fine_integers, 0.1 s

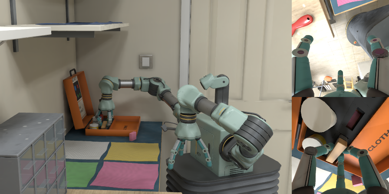R 405 -603 50, 3 -3 -100, -93 37 -4, 19, tips 0 -27 147, 7 8 144, -12 9 143. L 301 232 134, 0 0 -100, -17 -99 0, 142, tips 0 82 147, 71 -41 147, -71 -41 147. Base. Camera 867 1372 643, -33 -92 -21, -94 33 0
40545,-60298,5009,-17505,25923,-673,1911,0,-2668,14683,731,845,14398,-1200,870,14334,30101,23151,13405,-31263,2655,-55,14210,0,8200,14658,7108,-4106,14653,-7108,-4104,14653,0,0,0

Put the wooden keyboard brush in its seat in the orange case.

40579,-60282,4929,-17504,25925,-675,444,0,-1676,14367,586,56,14165,-1090,506,14229,30122,23148,13398,-31265,2657,-52,14210,0,8201,14657,7109,-4107,14652,-7108,-4104,14653,1,-3,2
